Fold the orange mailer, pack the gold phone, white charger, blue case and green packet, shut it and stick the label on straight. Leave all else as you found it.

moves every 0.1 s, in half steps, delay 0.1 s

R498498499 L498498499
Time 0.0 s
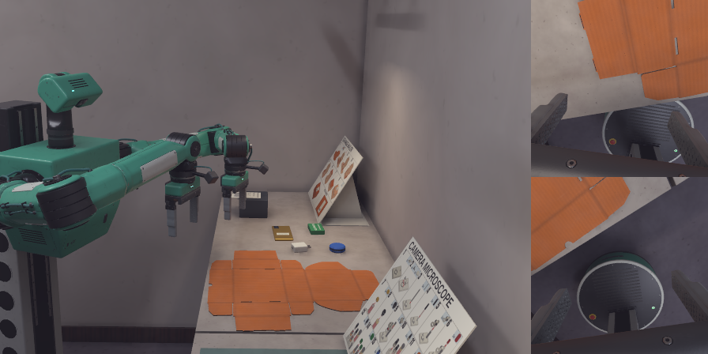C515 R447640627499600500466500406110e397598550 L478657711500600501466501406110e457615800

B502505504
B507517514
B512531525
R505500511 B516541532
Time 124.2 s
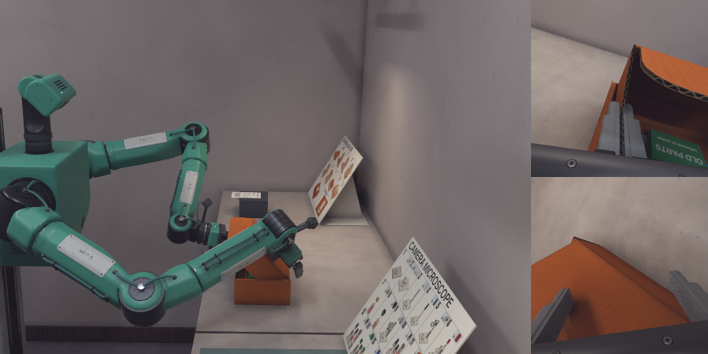C515 R516669647512569572560553440105e432658563 L492667680598518509511491401002e440605752

hold
L500500504500498502518
hold
L500498502
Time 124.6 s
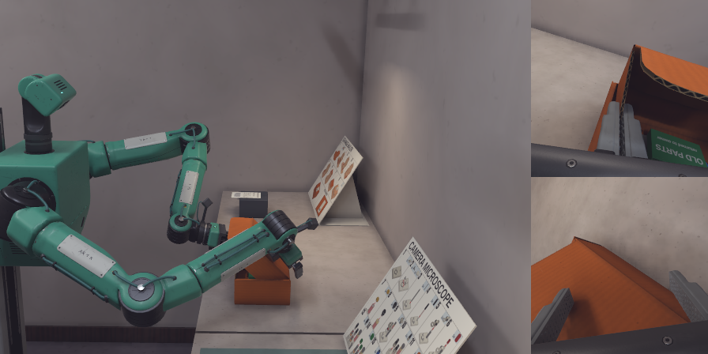C515 R516669647512569572560553440105e432659563 L493667680598519509511491401020e440605752

hold
L484494501
L450488500e500494500
L420482499500500502500e500490500
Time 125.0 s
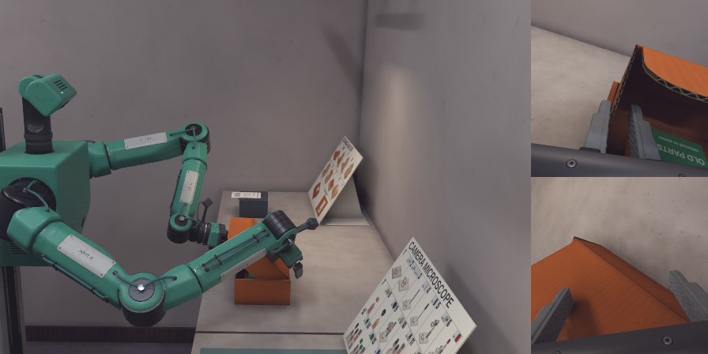C515 R516670647512569572560553440105e432658563 L490667680598519510512491401020e440605752

L408478496499502506500e498488498
L408476494501502516500e496482504
L411468486501504532500e491472513
R496498502 L426458475502506548540e484460523
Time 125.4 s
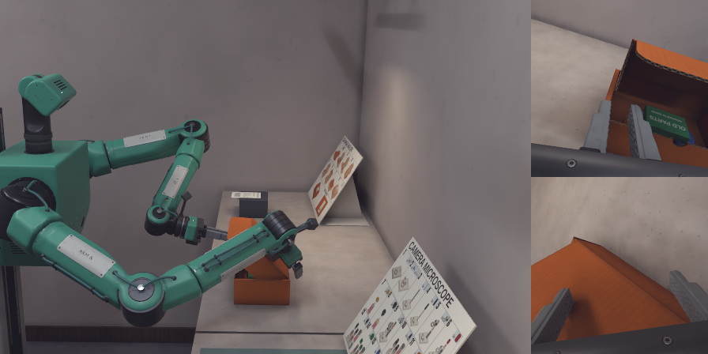C515 R516670647512569572560553440105e432658563 L471662679596528508511492401020e438600753

R494498503 L457448460503508562540e480454526
R492502505498502500500 L486440449502508570540e480456520
R492502505498504500500 L501434440500508572525
R490502503 L510440435498510570500
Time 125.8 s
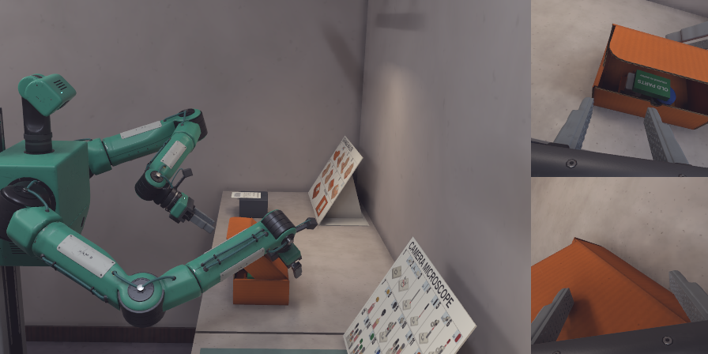C515 R515670647512569571559553439105e431659563 L464651669572569505508498400070e435591756

R490500503500502498500 L521460425499510562500
R492502503 L531484420499508552500
R494498501 L541504419500506542500
R494496501e500494498 L538524435499504530500e521532425
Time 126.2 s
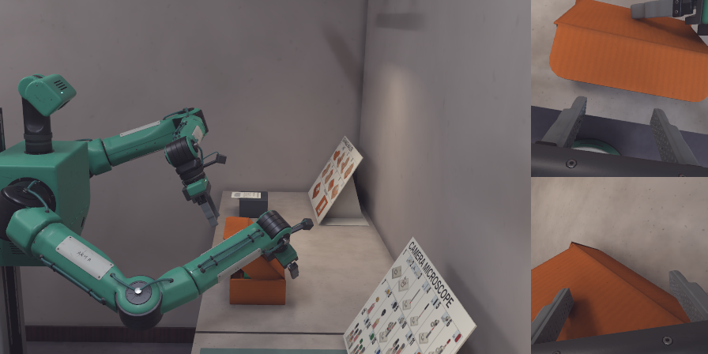C515 R514670648514569571558552438105e431660562 L470644653535593501502500400070e439594742

R494496501 L519542468499502514500
R494496503 L505552494
L506552503
L512546503
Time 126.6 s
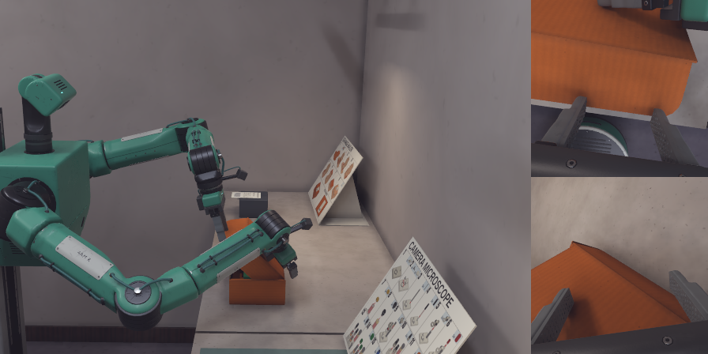C515 R513670648514569571558552438105e430659561 L474654646526597500501500400070e441601737

L516542503
L520536502
L528530502
L536524503e503512492
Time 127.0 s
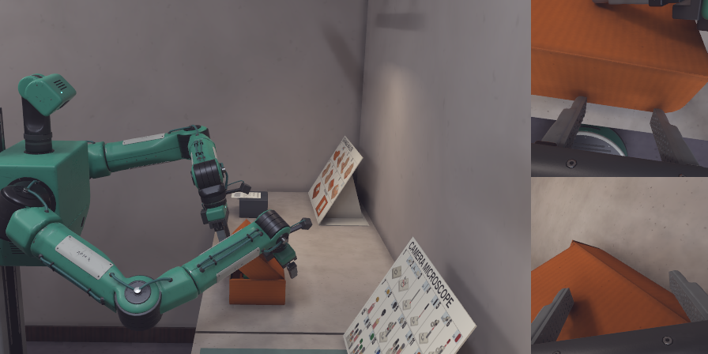C515 R513670648514569571558552438105e430659561 L478662646526597500501500400070e442606736

L540516501e503512488
L536508501e503512490
hold
L506500503
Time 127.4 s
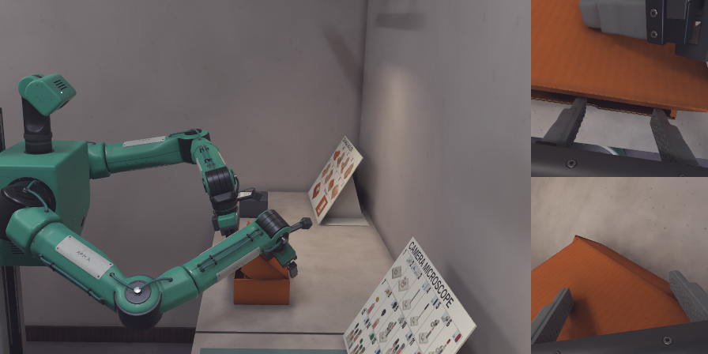C515 R513670648514569571558553438105e430659561 L485666646526597500501500400070e443607734

hold
hold
hold
R498506504 L496506502500500500500
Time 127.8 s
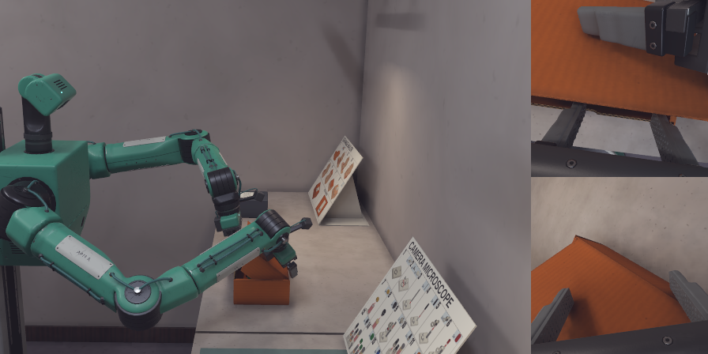C515 R513670648514569571558553438105e430659561 L486666646526597500501500400070e443607734

R497512506 L494514501
R495516506 L494516499
R495518506 L494516499
R496518504496498500500 L494516501
